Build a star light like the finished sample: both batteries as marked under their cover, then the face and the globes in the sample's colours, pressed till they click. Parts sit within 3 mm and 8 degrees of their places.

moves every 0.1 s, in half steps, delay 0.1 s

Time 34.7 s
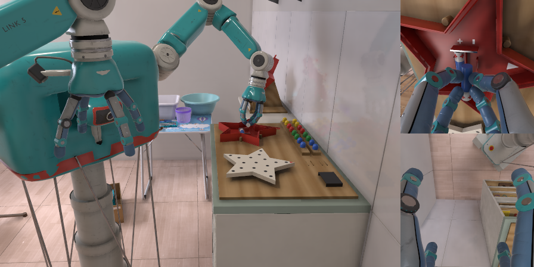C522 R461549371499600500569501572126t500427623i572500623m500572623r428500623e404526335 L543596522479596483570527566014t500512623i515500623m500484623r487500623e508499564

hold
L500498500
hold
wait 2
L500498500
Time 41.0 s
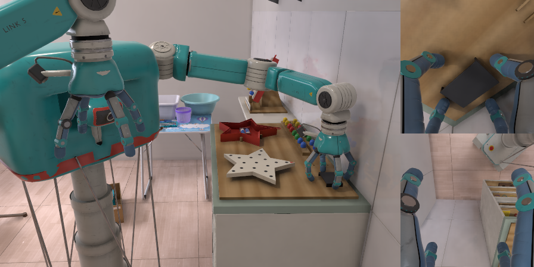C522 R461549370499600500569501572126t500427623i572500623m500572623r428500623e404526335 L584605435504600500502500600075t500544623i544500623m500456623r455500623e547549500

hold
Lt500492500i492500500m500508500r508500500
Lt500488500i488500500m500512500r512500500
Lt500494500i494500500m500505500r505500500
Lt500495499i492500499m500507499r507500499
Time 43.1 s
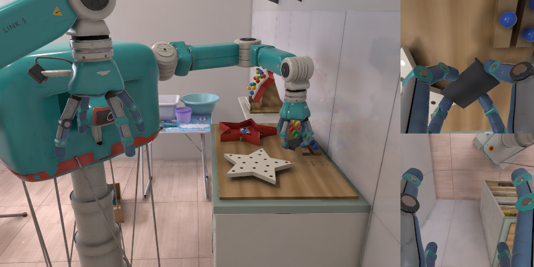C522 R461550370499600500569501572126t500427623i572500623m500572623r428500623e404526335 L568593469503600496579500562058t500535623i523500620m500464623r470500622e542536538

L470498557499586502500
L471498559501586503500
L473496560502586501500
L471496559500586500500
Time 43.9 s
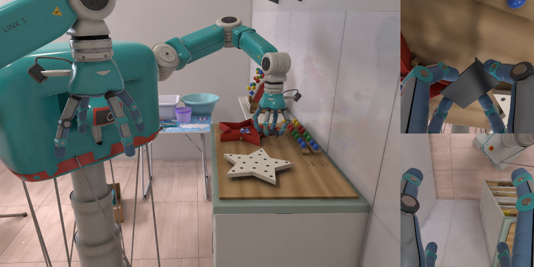C522 R461549371499600500569501572126t500427623i572500623m500572623r428500623e404526335 L556593494497600496583500444058t500535623i523500620m500464623r470500622e527520558

L469498558500586500500
L471498559499586502500
L469498563499582502500
L466498570500574500500e446450514
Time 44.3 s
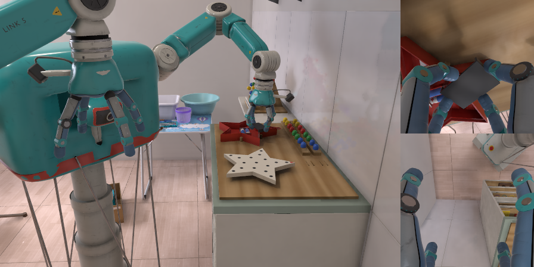C522 R461549371499600500569501572126t500427623i572500623m500572623r428500623e404526335 L550593505496600498541500409058t500535623i523500620m500464623r470500622e518508562

L464502569500558500500
L468506560500534500500
L478510545500514500500m501516497
L490512526m501516497
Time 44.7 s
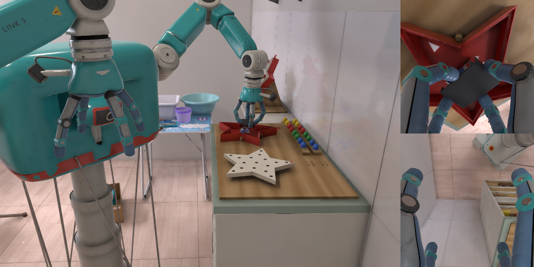C522 R461549371499600500569501572126t500427623i572500623m500572623r428500623e404526335 L543594519496600500500500400058t500535623i523500620m500464623r470500622e507498564

L495510511m501516496
Lm501516496
Lm501516496
Lm501516496
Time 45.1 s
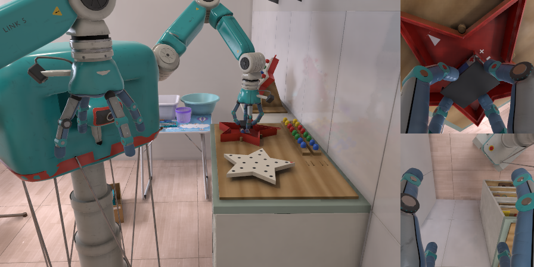C522 R461549371499600500569501572126t500427623i572500623m500572623r428500623e404526335 L542597523496600500498500400058t500535623i523500620m500464623r470500622e506497564

L499498502500502500500m502516496
Lm502516496
Lm502516496
L499500497504498500500m502516496
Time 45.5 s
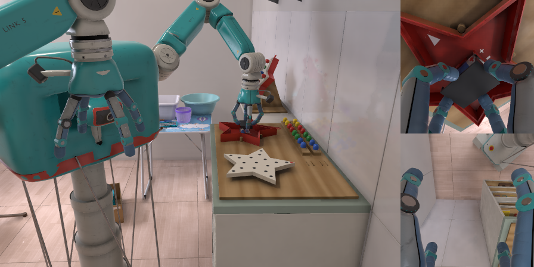C522 R461549371499600500569501572126t500427623i572500623m500572623r428500623e404526335 L542597523496600500497500400058t500535623i523500620m500464623r470500622e506497564

L499506493513498500500m502516496
L500512491518500500500t500490498m502516496
L500514496516500499500m502516496
L500512500512500499500m502516496
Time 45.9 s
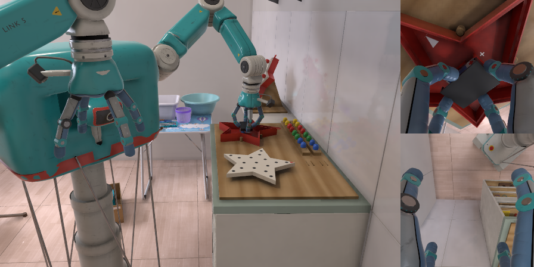C522 R461549371499600500569501572126t500427623i572500623m500572623r428500623e404526335 L542598522496600508498508400058t500535623i523500620m500464623r470500622e510500563

L500510500m502516496
L499506502m502516496
L500502504m502516496
L499500506m502516496
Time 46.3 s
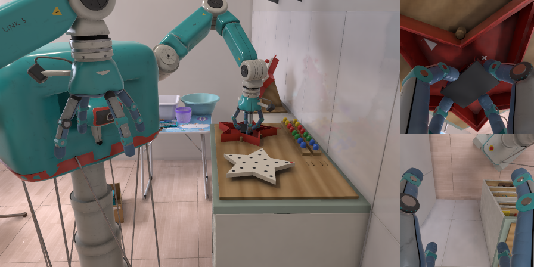C522 R461549371499600500569501572126t500427623i572500623m500572623r428500623e404526335 L542601522496599513498513401058t500535623i523500620m500464623r470500622e513503563

L499498506498500499500m502516496
L497500505494500499500m502516496
L497504505488500501500m502516496
L498506504486500502500m502516496
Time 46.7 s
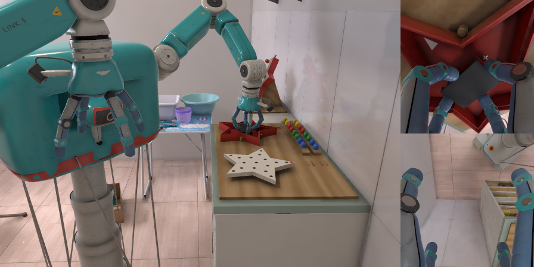C522 R461549371499600500569501572126t500427623i572500623m500572623r428500623e404526335 L542602523496599510498510401058t500536623i523500620m500464623r470500622e512502563

L499506502485500499500m502516496
L500504500489500499500m502516496
L500502500m502516496
L500502500m502516496
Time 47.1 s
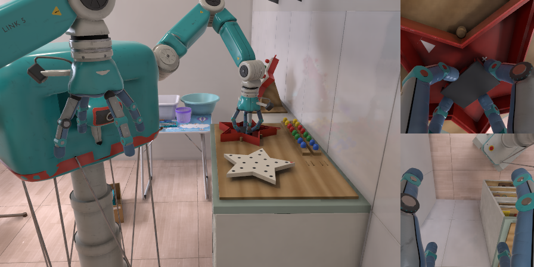C522 R461549371499600500569501572126t500427623i572500623m500572623r428500623e404526335 L542603523496600501498501400058t500536623i523500620m500464623r470500622e510500563

Lm502516496
Lm502516496
Lm502516496
Lm502516496
Lt500495499i499500500m501508498r504500499
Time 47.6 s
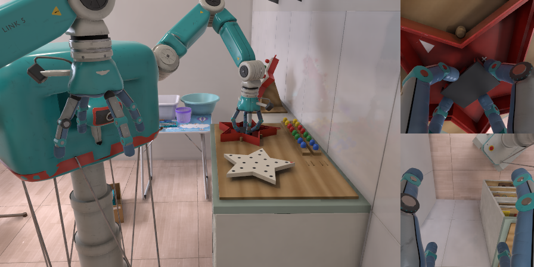C522 R461549371499600500569501572126t500427623i572500623m500572623r428500623e404526335 L542603523496600501498501400058t500536623i523500620m500464623r470500622e510501563

Lt500501500i500500501m500501500r501500500
L500498500t500502500i502500500m500499500r499500500
Lt500503500i503500500m500498500r497500500
L500492500t500503500i504500500m500497500r496500500
L500482500t500505500i512500501m500494500r491500500
L499466488t500503500i514500502
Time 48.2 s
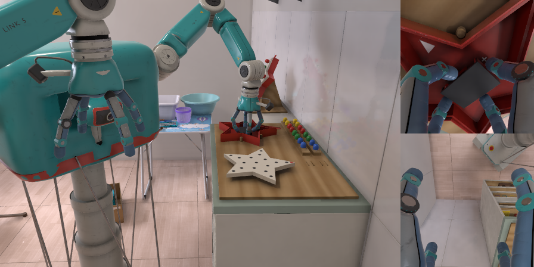C522 R461549371499600500569501572126t500427623i572500623m500572623r428500623e404526335 L542603523496600501498501400064t500539623i525500620m500461623r467500622e510500563

L499452470i512500503m500498500
L499454442499506502500i508500502r497500501
L501472411499518502500
L501488394498528504500i503500500
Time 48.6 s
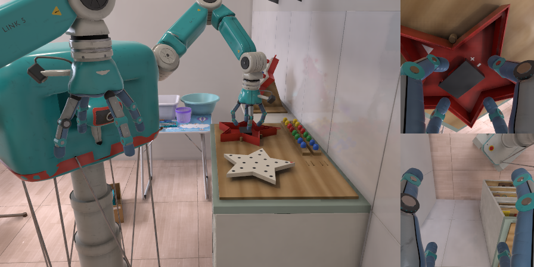C522 R461549371499600500569501572126t500427623i572500623m500572623r428500623e404526335 L542595516495600501496501400071t500542623i539500623m500457623r459500623e509500563

L502494387500534504500
L502496387502538505500
L502498387500538504500e591612433
L502500387500538504500e581600417
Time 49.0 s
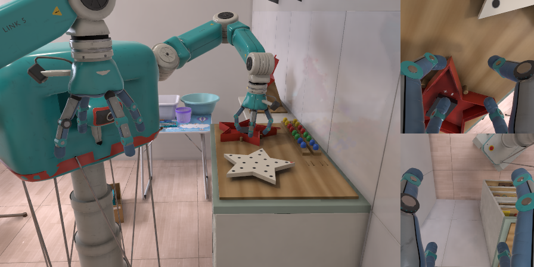C522 R461549371499600500569501572126t500427623i572500623m500572623r428500623e404526335 L542593495493600502476501403070t500542623i541500623m500458623r459500623e527519558

L500498386502538505500e571586401
L499498388502536505500
L499500393501532503500
L499502406501522503500
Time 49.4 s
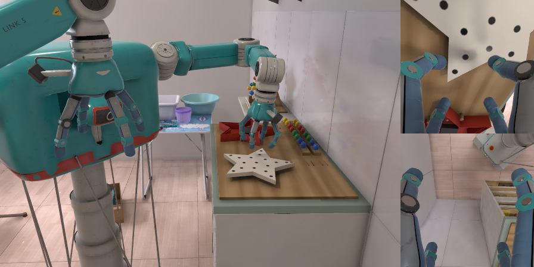C522 R461550371499600500569501572126t500427623i572500623m500572623r428500623e404526335 L542593468490599507447500415070t500542623i542500623m500458623r459500623e542538537

L499502424500512500500
L499504446
L498504468
L499504484
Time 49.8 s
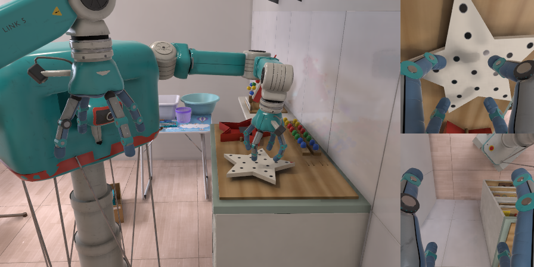C522 R461550370499600500569501572126t500427623i572500623m500572623r428500623e404526335 L542594452490599508438500422070t500542623i542500623m500458623r459500623e547545519

hold
hold
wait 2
Lr499500500
Lt500505501i507500501m500496501r492500501
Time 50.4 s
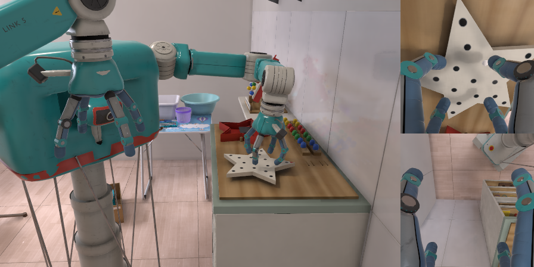C522 R461549371499600500569501572126t500427623i572500623m500572623r428500623e404526335 L542595449490599508438500421070t500542623i542500623m500458623r459500623e547546517

Lt500514503i522500501m500486502r479500501
Lt500524501i537500496m500476501r460500494
Lt500522499i540500489m500475498r462500490
Lt500517497i529500488r472500488
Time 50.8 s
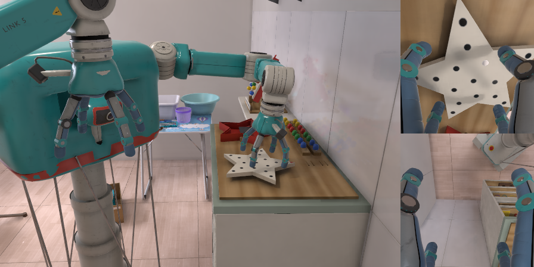C522 R461550371499600500569501572126t500427623i572500623m500572623r428500623e404526335 L542595449490599508438500421107t500561626i570500623m500440626r429500623e547546517

Lr485500491
Li509500493r491500493
Lt500501500i507500494m500498500r493500495
L497498501t500495500i505500496m500505500r495500496
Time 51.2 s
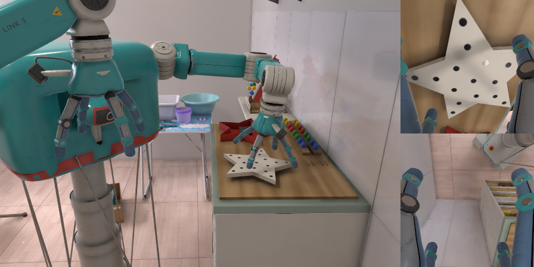C522 R461550371499600500569501572126t500427623i572500623m500572623r428500623e404526335 L542595449490599508438500421126t500573623i591500613m500428623r409500613e547546517

L498504504
L499514506500498500500t500495500
L501522507500496500500t500499501m500502501
L500526504t500494501i498500502m500508502r499500499
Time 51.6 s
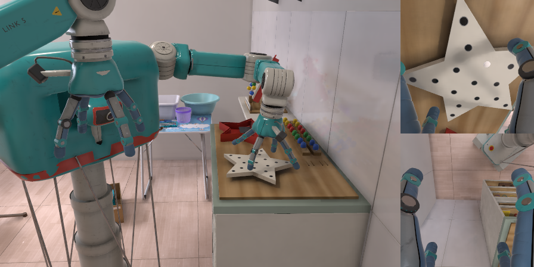C522 R461549370499600500569501572126t500427623i572500623m500572623r428500623e404526335 L542597449490599508439500421120t500567623i596500608m500434623r407500611e547547518

L499522502t500499500i500500501m500502500r497500497
L498514499t500497501i498500501m500507501r498500498
Lt500502499i501500499m500497499r496500497
L499500502t500501499m500496499
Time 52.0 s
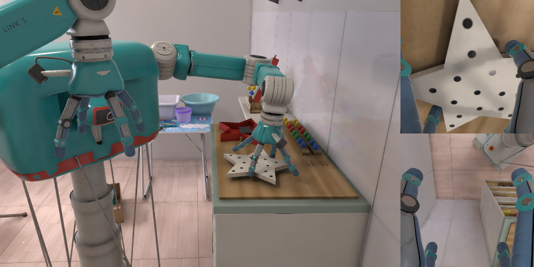C522 R461550370499600500569501572126t500427623i572500623m500572623r428500623e404526335 L543602449490599508439500420113t500565624i595500610m500438624r408500612e546549518

hold
Lr497500497
Lt500495500m500503500r498500498
Lt500487500i501500499m500511500
Lm500511500
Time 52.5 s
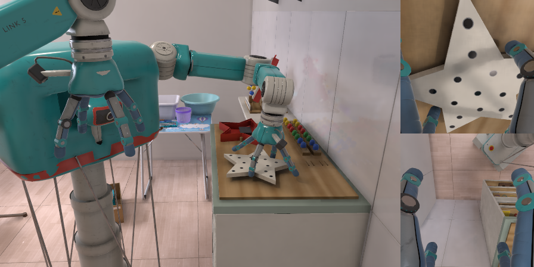C522 R461549370499600500569501572126t500427623i572500623m500572623r428500623e404526335 L543602449490599508439500420112t500563623i595500610m500437624r406500611e546549518

Lt500492500m500510500
Lt500497501i501500499m500511501r499500499
L497496501t500487501i498500501m500526500r501500501
L497494501t500477500i496500504m500538497r504500503
L499488502i494500504m500535497r505500504
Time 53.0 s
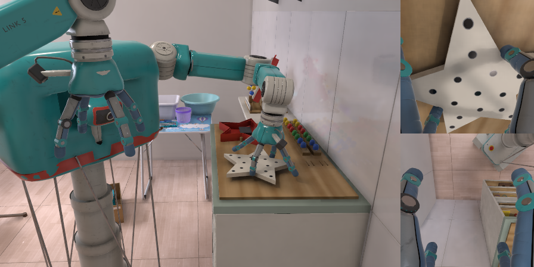C522 R461549371499600500569501572126t500427623i572500623m500572623r428500623e404526335 L543602449490599508439500420101t500558624i593500611m500443624r407500611e546549518

L499476502501498503500t500471497i495500503m500537494r505500504
L500458504503498504500i495500504r506500504
L500444509505500507500i494500504r504500503
L499452524505500507500t500473497m500538494
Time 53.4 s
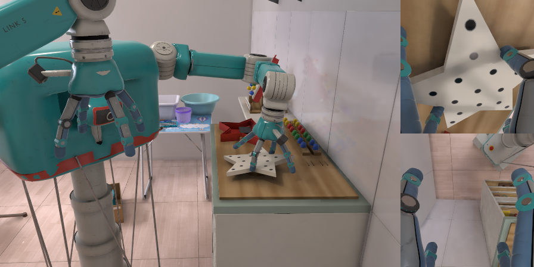C522 R461550371499600500569501572126t500427623i572500623m500572623r428500623e404526335 L543599450488599508440500420099t500557624i587500616m500444624r412500615e547547518

L499468535505500507500m500539494r503500502
L499484533i497500502r501500501
L500492522
L499496511
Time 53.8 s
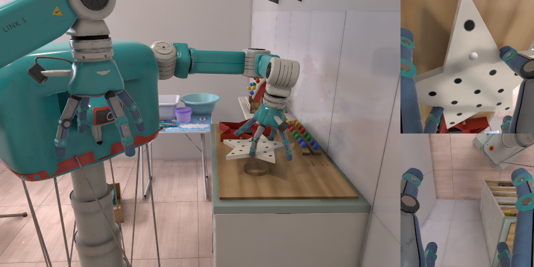C522 R461549371499600500569501572126t500427623i572500623m500572623r428500623e404526335 L543591456484598512440500420099t500556623i582500619m500444624r416500618e546543522

Li500500499
hold
L499496502i500500499
Li496500502
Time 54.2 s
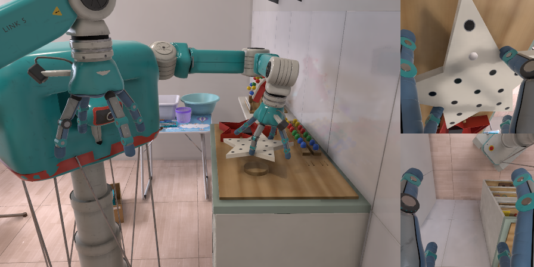C522 R461550370499600500569501572126t500427623i572500623m500572623r428500623e404526335 L543591457484598512440500420099t500556623i580500620m500444624r416500618e546543523

hold
B500500504
B500500514
B500500531
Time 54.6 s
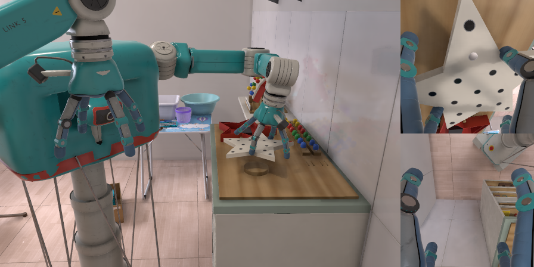C522 R461550371499600500569501572126t500427623i572500623m500572623r428500623e405526335 L543590457484598512440500420099t500556623i576500622m500443624r416500618e546543523

L497496505 B500501546
R500496504 B500502557
L501498503 B500504565
R502498501 B500506571
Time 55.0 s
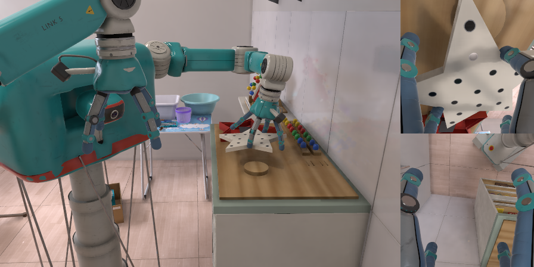C522 R471549376499600500560500580126t500427623i572500623m500572623r428500623e419526334 L542590472482598510450500413099t500556623i576500622m500444624r416500618e537543538

R499498502 B500508570
B500511565
B500513555
B499515543
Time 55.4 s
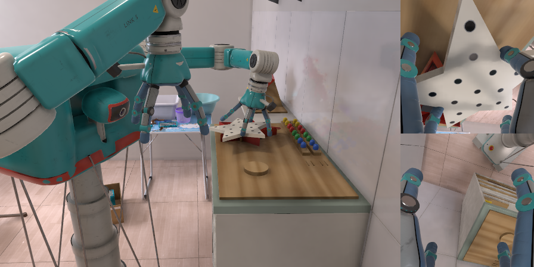C522 R486549386499600500544501590126t500427623i572500623m500572623r428500623e446526336 L537590494481598507467500406099t500556623i576500622m500444624r416500618e518543560

B498517528
B497519516
L498496499
R496496500
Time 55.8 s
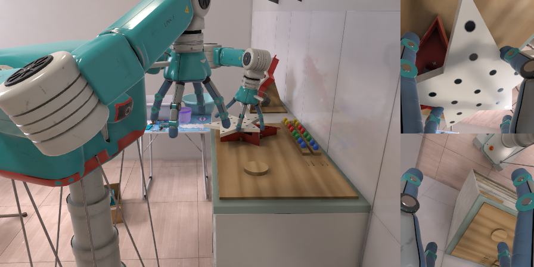C522 R495550393499600500534501594126t500427623i572500623m500572623r428500623e458526338 L534591506480598504478500402099t500556623i576500622m500444624r416500618e509542568

hold
hold
hold
hold
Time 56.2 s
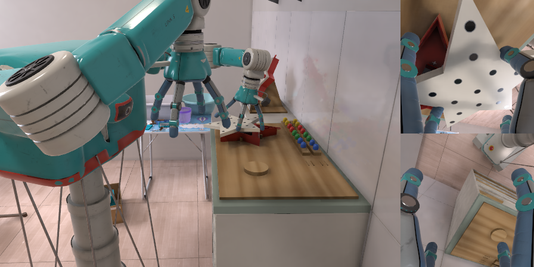C522 R495549394499600500533501594126t500427623i572500623m500572623r428500623e458526338 L534591506480598504479500402099t500556623i576500622m500444624r416500618e509543568

hold
hold
L502498510500504500500 B500500500
L507500521500512500500
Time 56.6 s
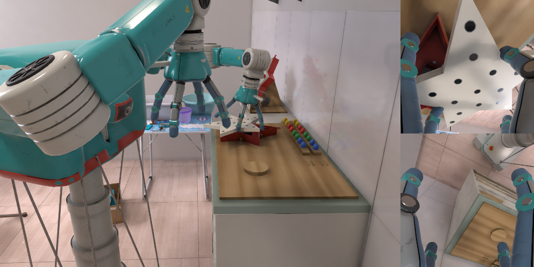C522 R495549394499600500533501594126t500427623i572500623m500572623r428500623e458526338 L534590506480598504479500402099t500556623i576500622m500444624r416500618e509543568

L517502533500528500500
L517502544500544500500
L517502548500548500500
L519504543500544500500
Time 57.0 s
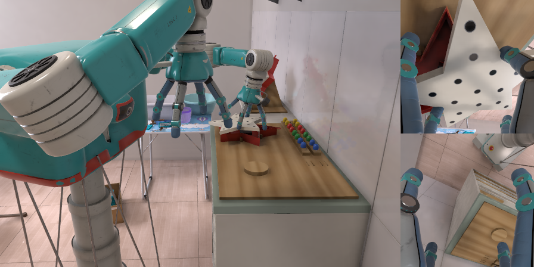C522 R495549394499600500533501594126t500427623i572500623m500572623r428500623e459526338 L537591513481598508460500408099t500556623i576500622m500444624r416500618e508542570

L516502530500528500500
L508500520500514500500
L503496512
L500496504
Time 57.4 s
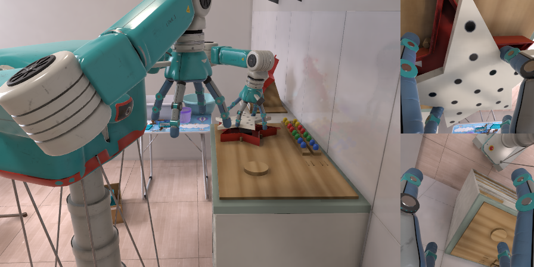C522 R495549394499600500533501594126t500427623i572500623m500572623r428500623e458526338 L540593520483598512441500419099t500556623i576500622m500444624r416500618e506541572

hold
hold
hold
hold
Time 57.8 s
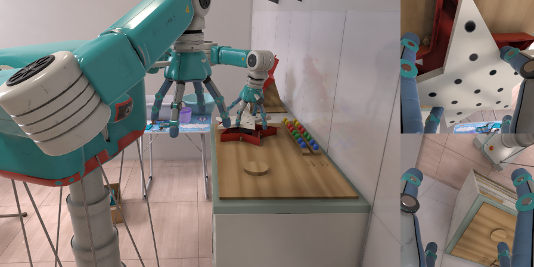C522 R495549394499600500533501594126t500427623i572500623m500572623r428500623e458526338 L541593521483598512440500420099t500556623i576500622m500444624r416500618e505541572

L496496500
hold
hold
hold
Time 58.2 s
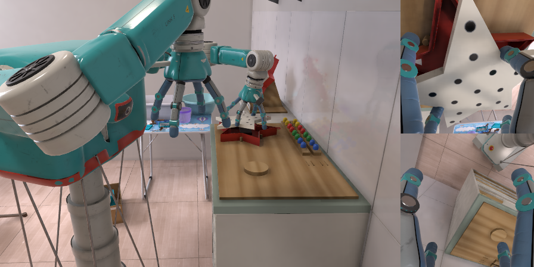C522 R495549394499600500533501594126t500427623i572500623m500572623r428500623e458526338 L540592521483598512440500420099t500556623i576500622m500444624r416500618e505541573

L510502498503500504500
L518510495505502507500
L521518494508502511500e525504468
L518522495507502508500e520502472
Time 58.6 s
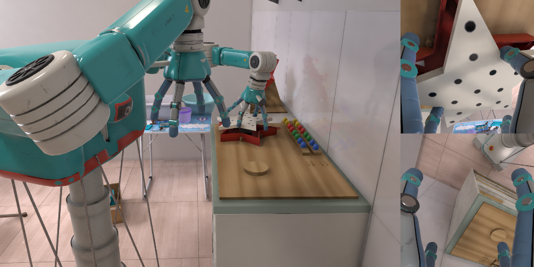C522 R495549394499600500533501594126t500427623i572500623m500572623r428500623e458526338 L542594520481597514440500420099t500556623i576500622m500444624r416500618e507542570

L510518498505502504500e514502480
L500516500
L497512501
L497512501
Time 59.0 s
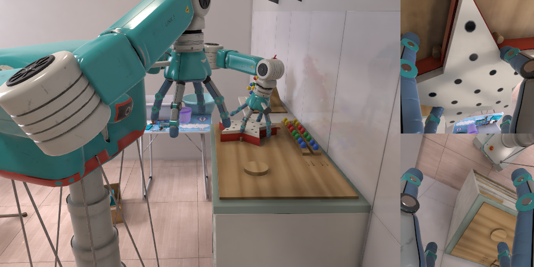C522 R495549394499600500533501594126t500427623i572500623m500572623r428500623e458526338 L545598520477596518439500421099t500556623i576500622m500444624r416500618e510543566

L497514501
L497518501
hold
L499516502
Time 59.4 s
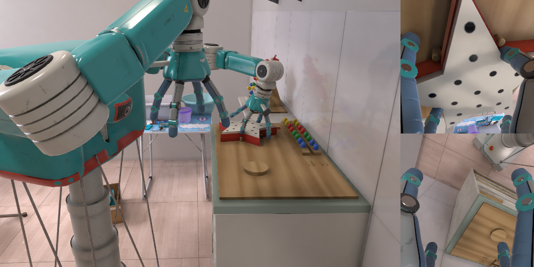C522 R495549394499600500533500594126t500427623i572500623m500572623r428500623e458526338 L545599519477596518439500421099t500556623i576500622m500443623r416500618e510543566

hold
hold
L499508502t500487500m500521500
L499500502t500499500m500500501
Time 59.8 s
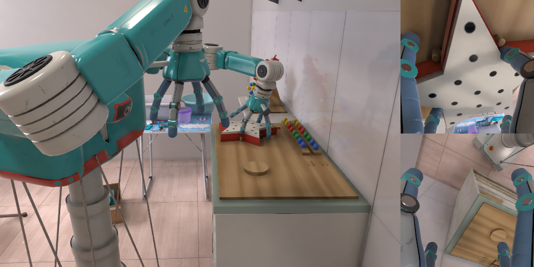C522 R495549394499600500533500594126t500427623i572500623m500572623r428500623e458526338 L545599519477596518439500421099t500556623i576500622m500443623r416500618e510543566

Lt500501500m500499500
L497498501t500502500m500497500
L497492501t500503501m500497500
L498482504t500508501i506500497m500491500r496500498
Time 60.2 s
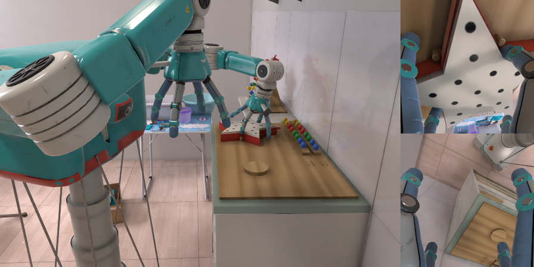C522 R495549394499600500533501594126t500427623i572500623m500572623r428500623e458526338 L545599519477596518439500421104t500558623i576500622m500441623r416500618e510543566

L500464504t500510500i512500493m500490500r495500496e498476504
L504448506t500507500i514500491m500493500r495500496e502458501
L513442515i511500493m500498500r492500494e502454501
L523446525t500501500i509500493r492500493e497458501
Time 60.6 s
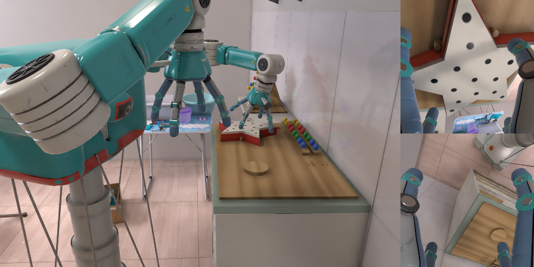C522 R495549394499600500533501594126t500427623i572500623m500572623r428500623e458526338 L545593520477596518439500421125t500569623i585500616m500430623r413500616e510538566

L527452527i506500495r494500495e497468501
L522466524i504500496r496500497e502482496
L514478516
L508486511i502500499
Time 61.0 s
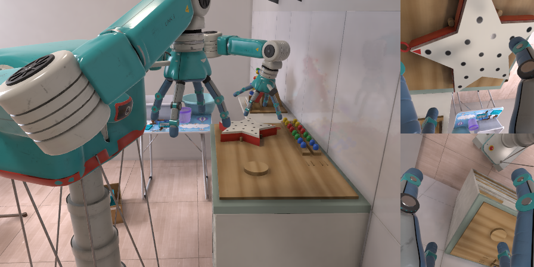C522 R495549394499600500533501594126t500427623i572500623m500572623r428500623e458526338 L550584525477596518439500421125t500569623i594500610m500430623r405500610e510531566

L504492506
hold
hold
hold
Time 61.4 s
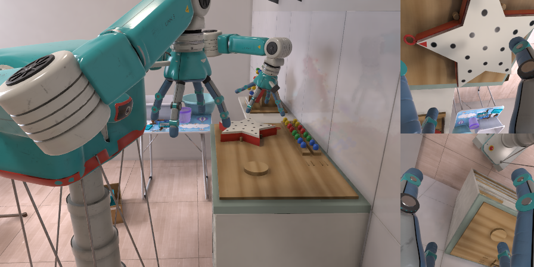C522 R495549394499600500533501594126t500427623i572500623m500572623r428500623e458526338 L552582527477596518439500421125t500570623i596500608m500430623r404500609e510531566

Li499500501r501500501
Lt500501500i493500505m500499500r506500505
Lt500502500i485500510m500498500r515500510
Lt500503500i480500512m500497500r520500512
Li483500509r517500509
hold
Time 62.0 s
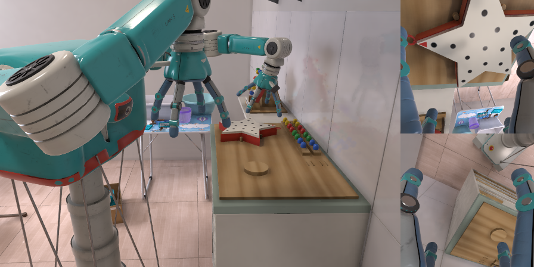C522 R495549394499600500533501594126t500427623i572500623m500572623r428500623e458526338 L552582527477596518439500421126t500572623i583500618m500428623r417500618e510531566

hold
Lr502500501
hold
L501498503t500492500i490500501m500509500r510500501
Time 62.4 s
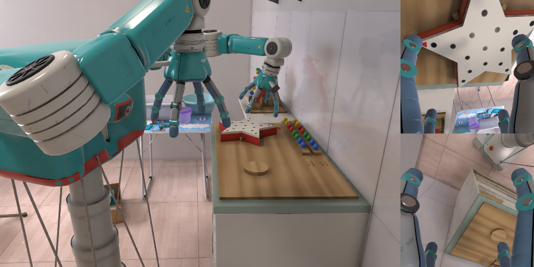C522 R495549394499600500533501594126t500427623i572500623m500572623r428500623e458526338 L552582527477596518439500421126t500573623i573500623m500427623r427500623e510531566

L504498506t500488500i487500501m500512500r513500501
L514500513i488500500m500511500r512500500
L523504520t500492499i490500499m500510499r510500499
L535506528497502496500t500494499i490500499m500511499r510500499
